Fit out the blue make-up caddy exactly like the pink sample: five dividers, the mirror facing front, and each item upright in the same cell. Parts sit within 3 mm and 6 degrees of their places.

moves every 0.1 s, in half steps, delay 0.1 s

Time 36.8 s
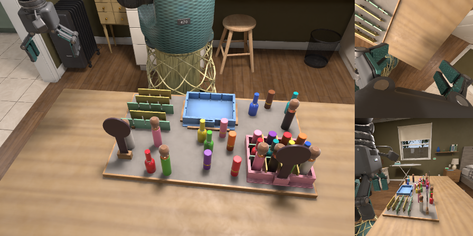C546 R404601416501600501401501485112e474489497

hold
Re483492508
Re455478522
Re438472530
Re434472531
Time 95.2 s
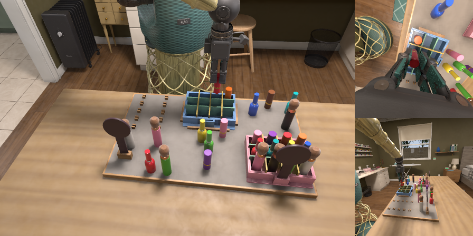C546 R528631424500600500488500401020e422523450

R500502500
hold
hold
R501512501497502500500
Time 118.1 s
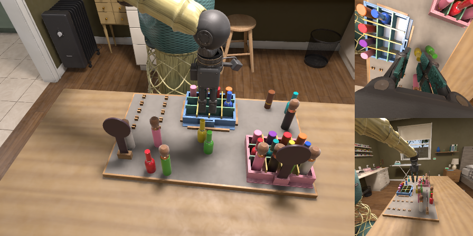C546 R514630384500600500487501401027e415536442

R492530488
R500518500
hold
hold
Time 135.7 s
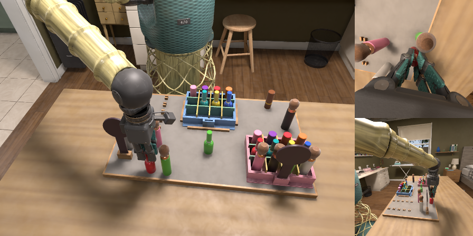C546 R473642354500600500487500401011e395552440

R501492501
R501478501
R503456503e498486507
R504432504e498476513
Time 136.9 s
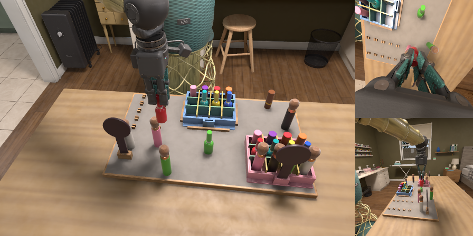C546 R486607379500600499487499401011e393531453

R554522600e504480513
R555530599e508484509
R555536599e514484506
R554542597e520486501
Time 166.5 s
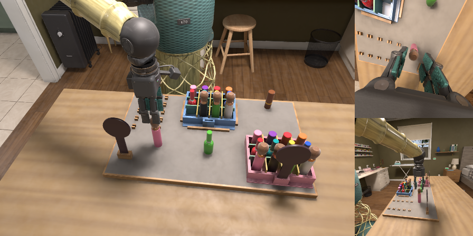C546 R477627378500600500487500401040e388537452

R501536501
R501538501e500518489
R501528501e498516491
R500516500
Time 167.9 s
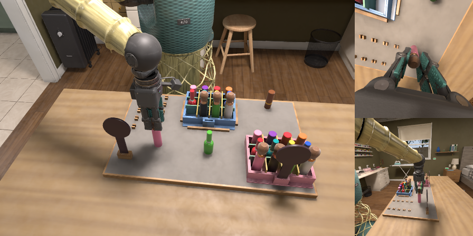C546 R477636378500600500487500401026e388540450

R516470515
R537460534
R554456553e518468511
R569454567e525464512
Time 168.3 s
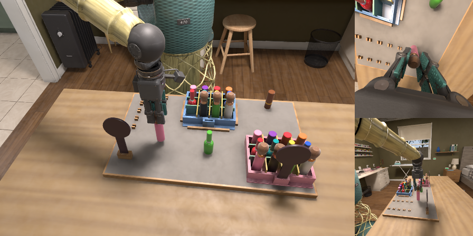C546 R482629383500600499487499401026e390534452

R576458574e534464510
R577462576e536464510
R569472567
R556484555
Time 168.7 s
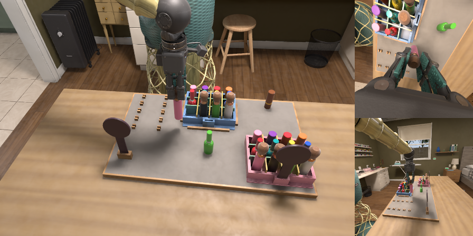C546 R498620400499600499488499401026e398526455

R537500537
R518512516
R506514503
R500508500
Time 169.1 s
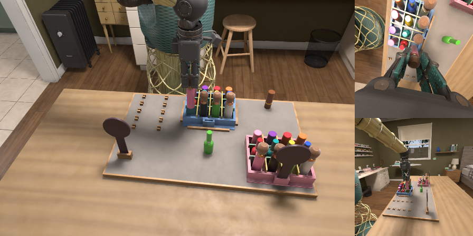C546 R505620406500600500487499401026e402524455

hold
hold
hold
R500512500
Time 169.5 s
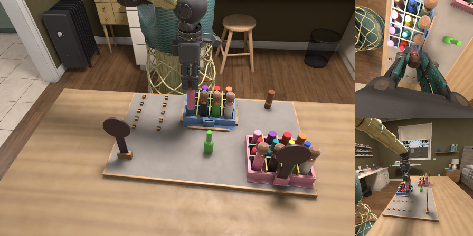C546 R505621406500600500488500401026e402524455

R500528500e500514489
R500546500e502522482
R500558500
R500548500
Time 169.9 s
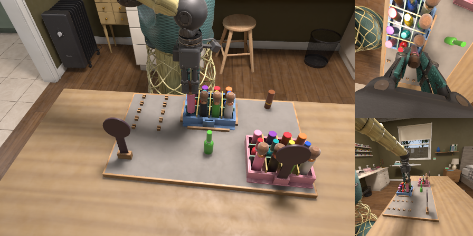C546 R505629406500600500488500401026e403528451

R501528501
R501510501
hold
hold
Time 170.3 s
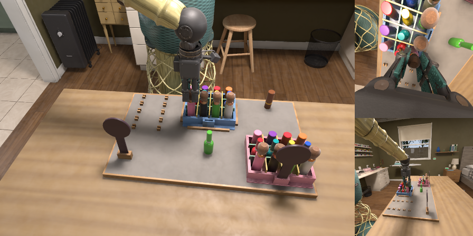C546 R505634406500600499488499401026e404529450

R500502500500500500514
hold
hold
hold
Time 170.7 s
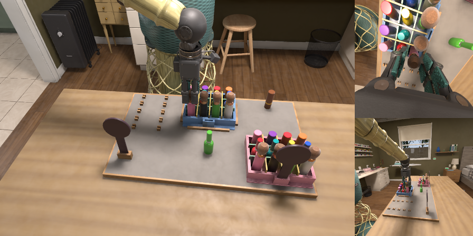C546 R505635406500600499488499401040e404529450

R500496500
R500486500
R500472500
R497450497e488488514
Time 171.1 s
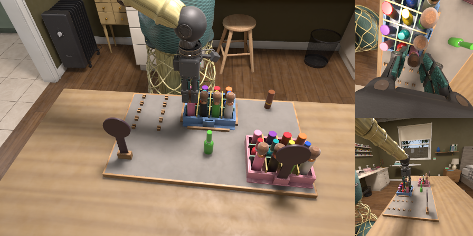C546 R505631406500600499487499401040e403528451

R490434493e481486518
R468430477e469488523
R447434459e456496524
R426448446e450506519
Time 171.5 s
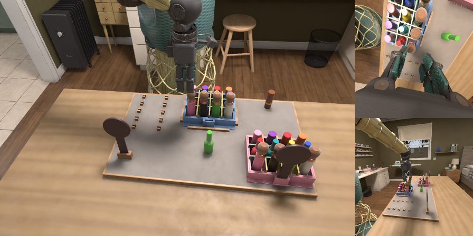C546 R500618402500600499488499401040e399525455

R416462438e450512516
R412472434e453518513
R409478434e457520509
R409484434e460522507
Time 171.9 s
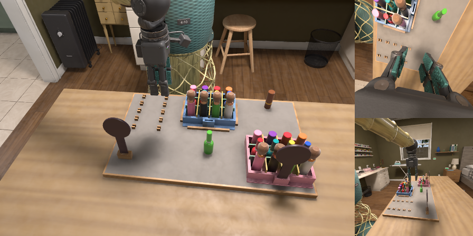C546 R481610388500600500488500401040e387528459

R409488434e466522504
R409494434e472522502
R414500435e476524498
R431514449501502501500e482524495
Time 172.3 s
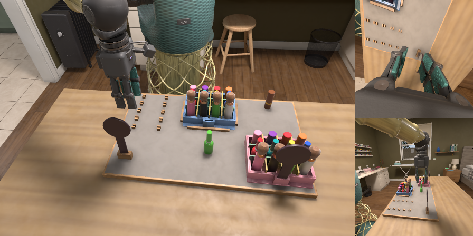C546 R459608372501600500488500401040e378535460

R451524461e488522492
R475526479499500501500
R493524495
R501514501
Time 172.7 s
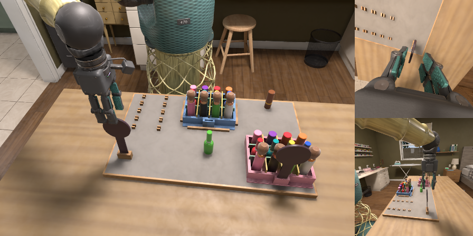C546 R451614366500600501487501401040e376538458

R503504500
hold
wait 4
R503498500
hold
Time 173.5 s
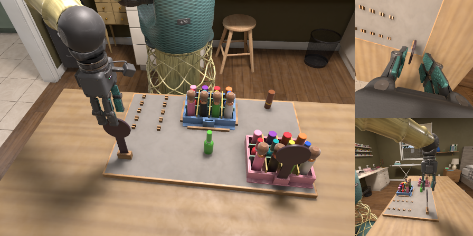C546 R452614366500600500487500401040e376538458

hold
hold
R500510503500500500488
R501524504
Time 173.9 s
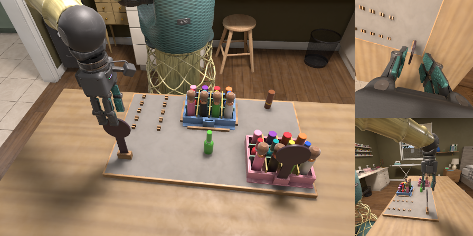C546 R452614366500600500487500401040e376538458

R501542501
R503552500
R501546501e496520490
R501530501e495516494
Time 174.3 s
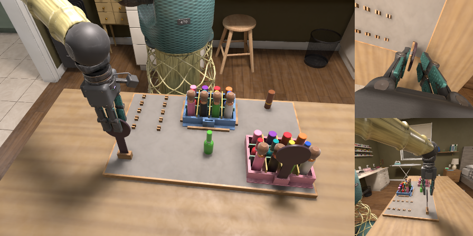C546 R452625367500600500487500401028e376542456

R500512500
hold
R501500501
hold
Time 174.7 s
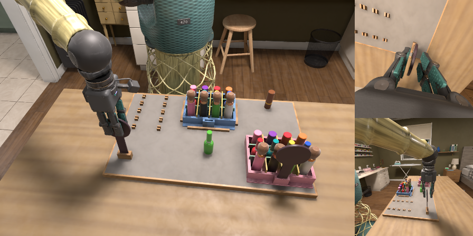C546 R452626367500600500487500401028e375543456

hold
hold
R501498501500498500472
hold
hold
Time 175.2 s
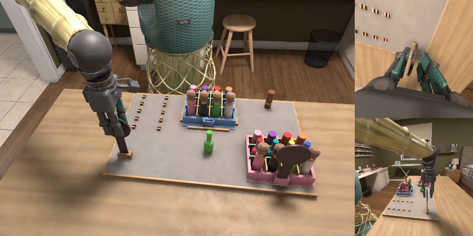C546 R452627367500600500487500401025e375543456

hold
hold
hold
R500492500
R500478500
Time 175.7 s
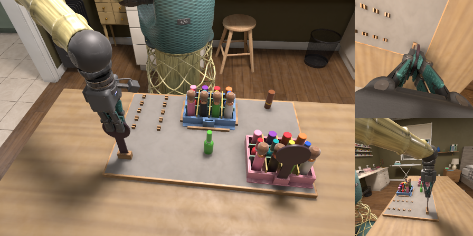C546 R452626367500600500488500401005e375543456

R504454502
R513432505e507476510
R535424514e517470509
R567432528e532464506
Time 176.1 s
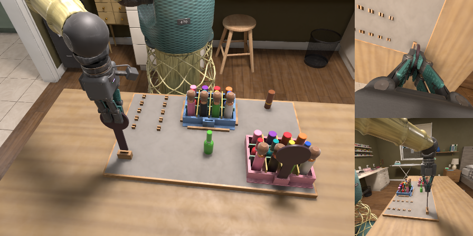C546 R455613368501600500488500401005e377537458

R593448539e545462499
R610466546e553464492
R614478547e557468488
R614488550e561472487
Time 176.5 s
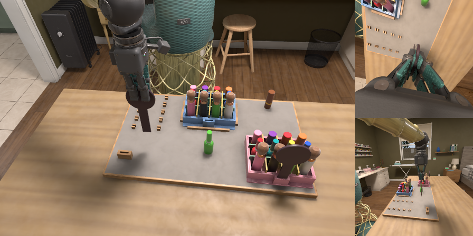C546 R478605378500600500488500401005e389529457

R615494549e566476486
R617498550e570478485
R617506550e573482485
R613514549e574486483
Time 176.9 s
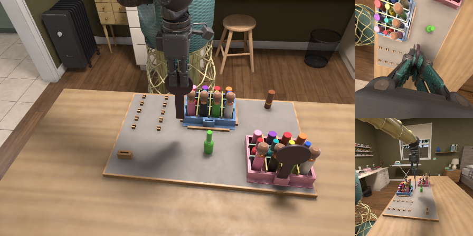C546 R503604389500600500488500401005e404524454

R597528541e567494482
R571542530e550504481
R540548517e530512483
R514540506e512512489
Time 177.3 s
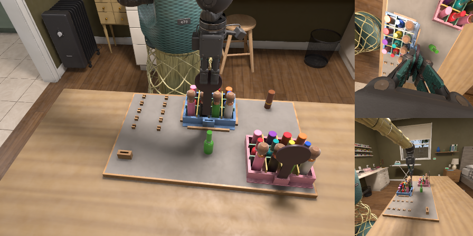C546 R519613396499600500488500401005e417524450

R500526500e502510493
R499510499e499506496
R500502500
hold
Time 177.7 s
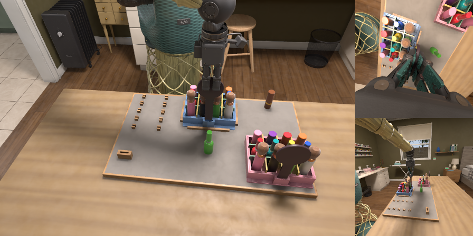C546 R520616396500600500488500401005e417525449

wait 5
R499500501
hold
R500498500
hold
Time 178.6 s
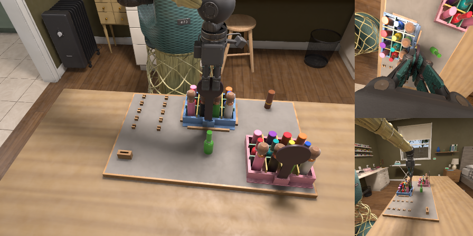C546 R519616396500600500488500401005e417525449

hold
R501502501
R503506500
R503508500
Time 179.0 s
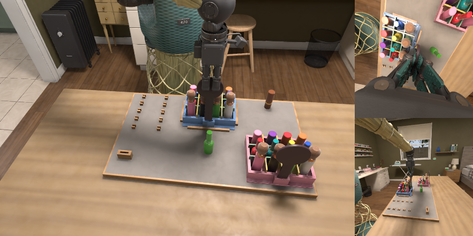C546 R520617396500600500488500401005e417526449

R501506499
R500506500
R501506501
R500506500
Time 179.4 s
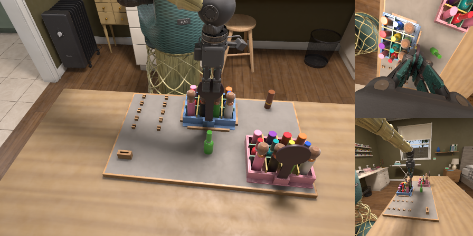C546 R520618396500600500488500401005e417526449

R500502500
hold
hold
R501506501
R501514501
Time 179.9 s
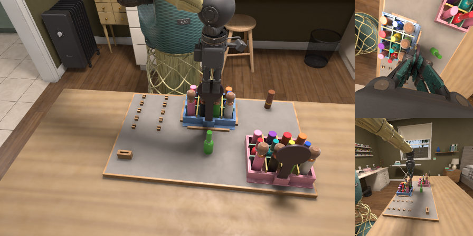C546 R520619396500600500488500401005e417526448

R500522500
R500526500
R500524500
R500516500e500510492
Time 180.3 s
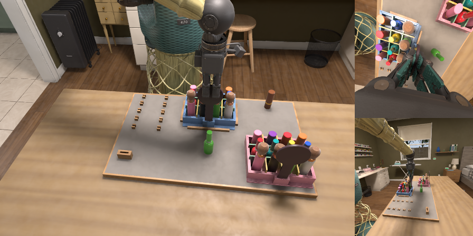C546 R520625396500600500488500401005e418528447

R501506501
hold
R500504500
hold
R500504500501502501540
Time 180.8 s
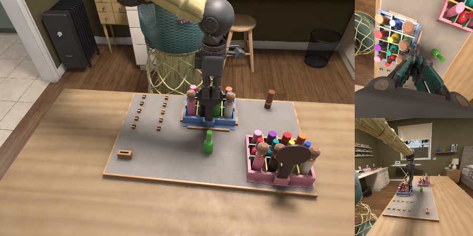C546 R520625396500600500488500401005e418528446

R500504500501502501540
R500502500500500500540
R500498500500500500540
R501498501500500500531
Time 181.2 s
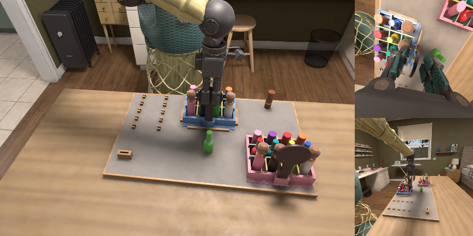C546 R520626396500600500487500401053e418528446

R501500501
hold
hold
R500496500
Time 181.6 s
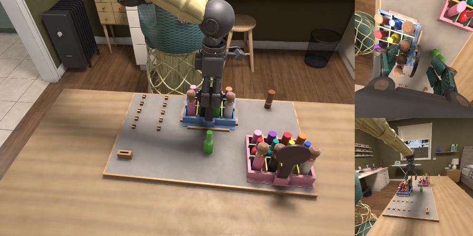C546 R520626396500600500487500401080e418528446

R500486500
R500470500
R500446503
R494426505e486478521
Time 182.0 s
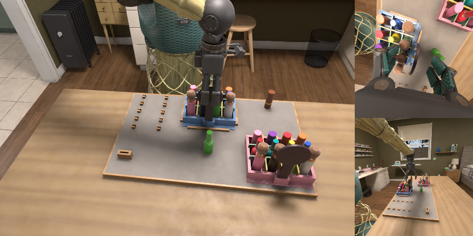C546 R520622396500600500487500401080e418527447

R472424514e462476529
R446434527e440474538
R418450540e416478547
R403468548e401486552
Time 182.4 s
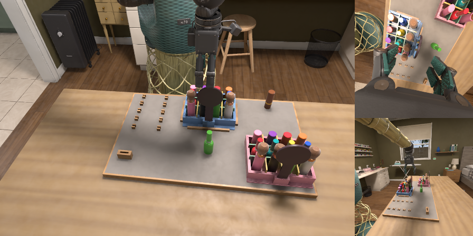C546 R511606400500600500487500401080e405520457

R403482548e404496550
R417492543e417502543
R442498531
R465500518
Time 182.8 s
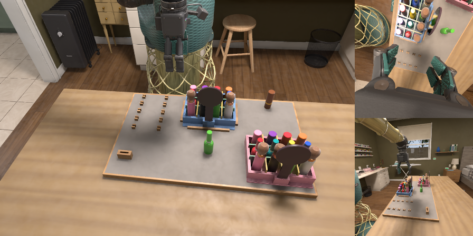C546 R492602410500600500487500401080e387520466

R485500508
R497502503
hold
hold
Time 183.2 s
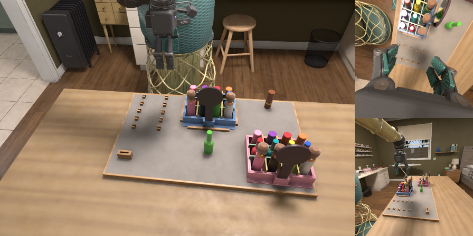C546 R488602412500600500487500401080e385520467

hold
hold
hold
hold
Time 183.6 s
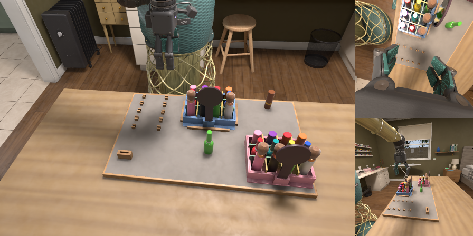C546 R488602412500600500487500401080e385520467

hold
hold
hold
hold
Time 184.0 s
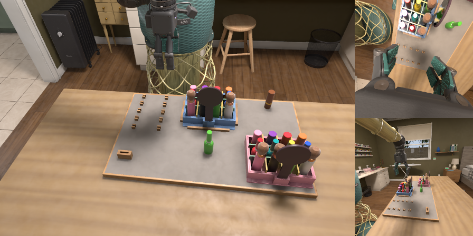C546 R488602412500600500487500401080e385520467

done
